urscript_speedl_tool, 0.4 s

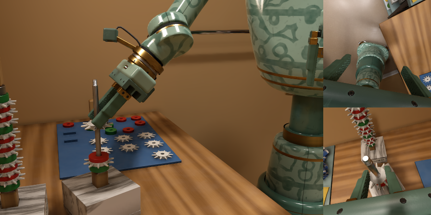R -120 190 585, -66 71 -24, -35 0 94, 33. L 326 111 557, 0 100 0, -95 0 30, 110. Base. Camera 393, 0 28 96, 100 -1 0

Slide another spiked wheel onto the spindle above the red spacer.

speedl(in_tool([-0.093, -0.002, 0.093, -0.01, 0.00, 0.00]), a=5) # right
rq_move(123) # right
speedl(in_tool([0.000, 0.000, 0.000, 0.00, 0.00, 0.00]), a=5) # left
rq_move(0) # left
set_base([0.000, 0.000, 0.000])
